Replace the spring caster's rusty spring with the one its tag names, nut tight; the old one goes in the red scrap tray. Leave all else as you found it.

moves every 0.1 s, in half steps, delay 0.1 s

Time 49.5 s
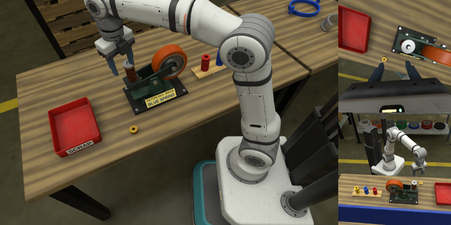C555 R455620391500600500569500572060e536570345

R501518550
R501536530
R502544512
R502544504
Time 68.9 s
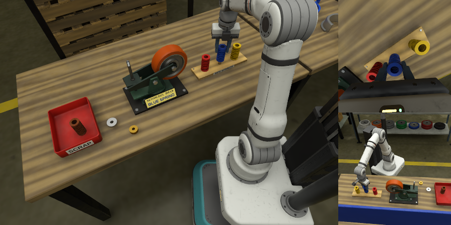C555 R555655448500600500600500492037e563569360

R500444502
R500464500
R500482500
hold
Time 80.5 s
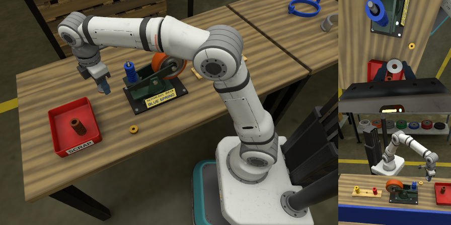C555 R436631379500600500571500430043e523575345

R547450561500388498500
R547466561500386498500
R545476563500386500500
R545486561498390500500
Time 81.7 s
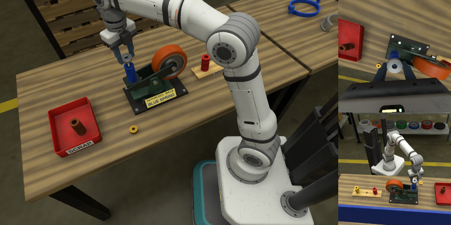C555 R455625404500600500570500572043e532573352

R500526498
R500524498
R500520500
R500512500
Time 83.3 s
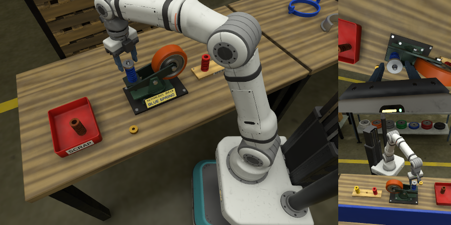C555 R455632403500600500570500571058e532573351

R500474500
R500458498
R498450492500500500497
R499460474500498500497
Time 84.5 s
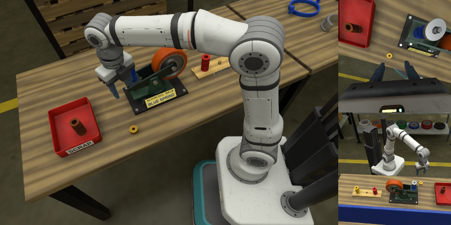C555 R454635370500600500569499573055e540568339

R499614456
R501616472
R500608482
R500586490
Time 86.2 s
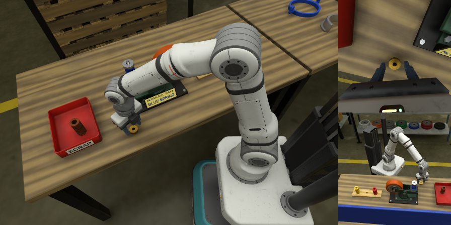C555 R454678361500600500568500573052e531571339

R500512500
hold
hold
R500498500500500500474
hold
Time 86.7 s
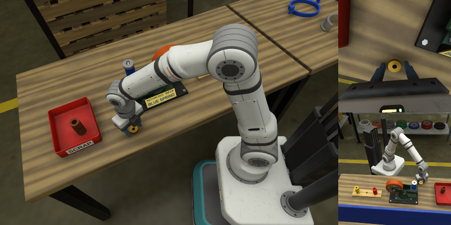C555 R454681361500600500568500573052e529572339

hold
hold
hold
hold
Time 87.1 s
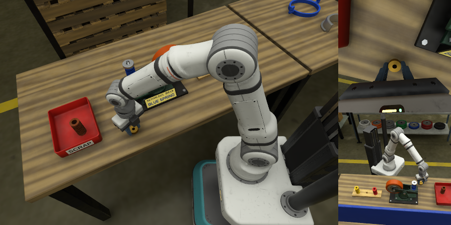C555 R454681361500600500568500573035e529572339

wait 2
R500492500
R500480500
R500464500
R500454500
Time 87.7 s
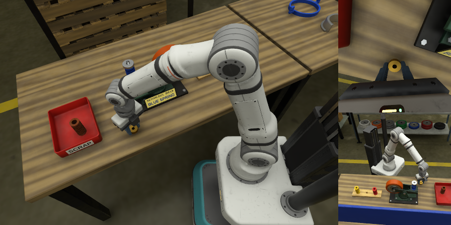C555 R454679361500600500568500573035e530572339

R500460500
R500472500
R500486500
hold
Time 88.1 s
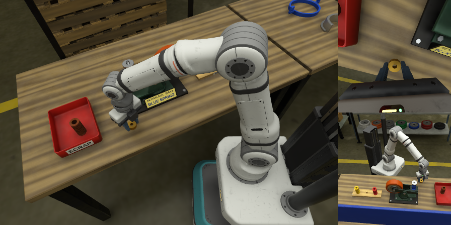C555 R454671361500600500568500573035e533570338

hold
hold
R502488500
R502470500
R500442502
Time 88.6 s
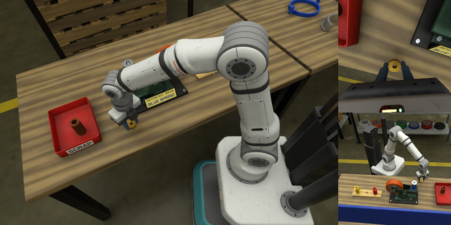C555 R454669361500600500568500573035e535570338

R498418506
R500396514
R502380524
R501376538
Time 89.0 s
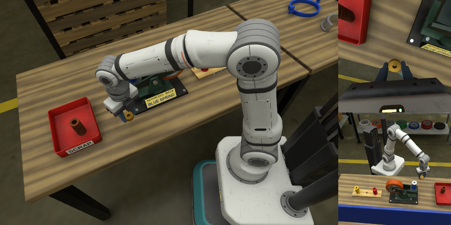C555 R454654362500600500568500573035e539568337

R501380552500502498500
R503394572
R502408590500502500500
R504430606
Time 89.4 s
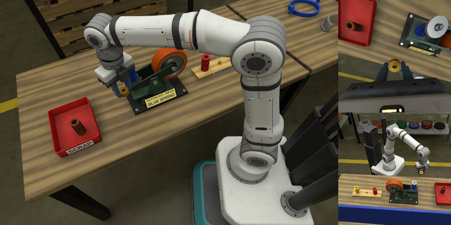C555 R454630373500600500569500573035e541568339

R504452612500502500500
R504474604
R502492584
R503512554
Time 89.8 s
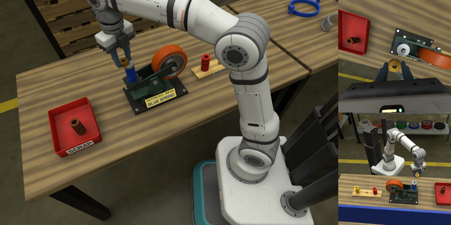C555 R456618397500600499569501572035e533572350

R501528532
R502530514
R500524504
R500518498
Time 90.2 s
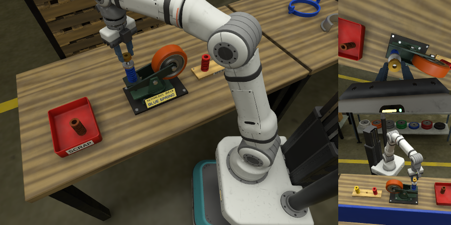C555 R456623403500600500569500572035e532573351

R500514498
R500508500
hold
hold
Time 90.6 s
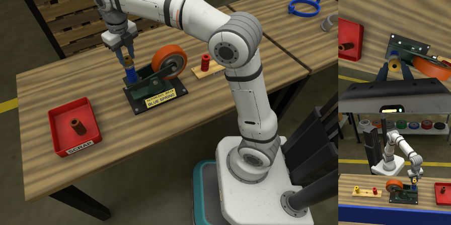C555 R456626403500600500569500572035e533573351

R500502498500530500500
R500502498500564500500
R500502498500596500500
R500502498500614500500
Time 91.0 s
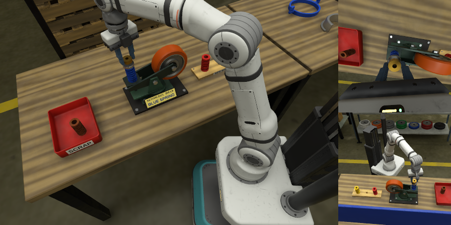C555 R456626403500600500583500556035e533573351

R500502498500624500500
R500502498500626500500
R500502498502626500500
R500502498502626500500
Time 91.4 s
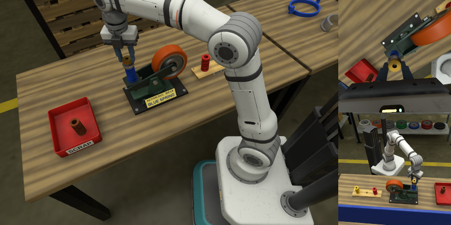C555 R456626403500600500593500464035e533573351

R500502498500626500500
R502502498500626502500
R502502498500628502500
R502502498500628500500
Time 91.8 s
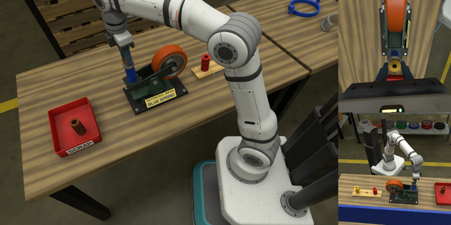C555 R456626403500600500531500405035e533573351

R502502498500626500500
R502502498500626500500
R502502496500626500500
R502502496500626500500
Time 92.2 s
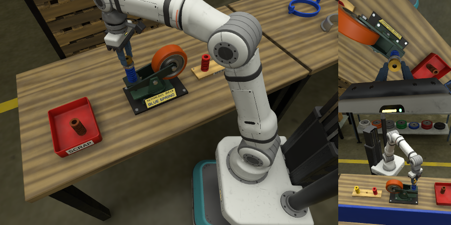C555 R456626403500600500454500411035e533573351

R502502496500626500500
R502502496500626500500
R500502496500626500500
R500502496500626500500
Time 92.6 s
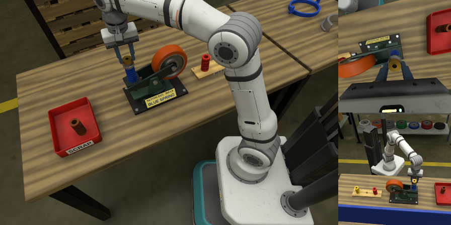C555 R456626404500600500402500480035e533573351

R500502496500626500500
R500502496500626500500
R500502496500626502500
R500502496502628502500
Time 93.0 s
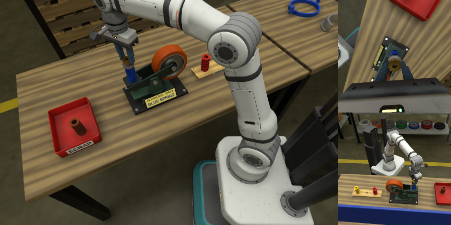C555 R456626403500600500423500564035e532573351

R500502496502628500500
R498500496500624500500
R498500496500606502500
R498500498502584502500
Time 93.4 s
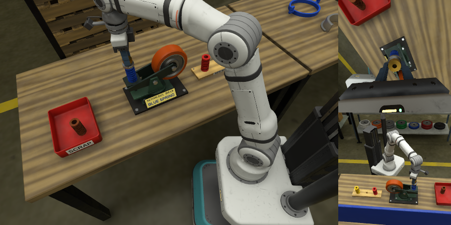C555 R456626403501600500502500600035e532573351

R498500498500550500500
hold
hold
hold
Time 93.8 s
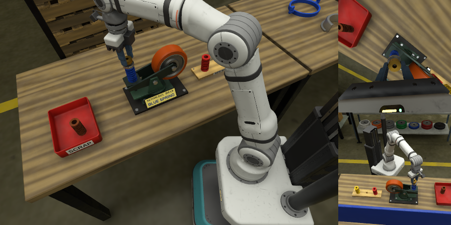C555 R456626403500600500541500591035e532573351

R500502498500500500510
R498502498500500500509
hold
R500500500
R502498500500478500500
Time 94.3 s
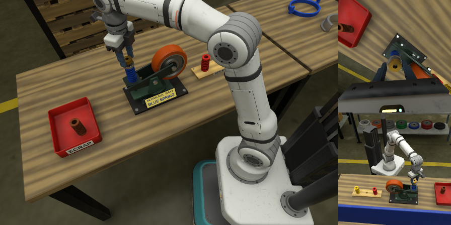C555 R456626403500600500541500591044e532573351

R502498500500438500500
R500500500500404500500
R500500500500386500500
R500500500500378500500
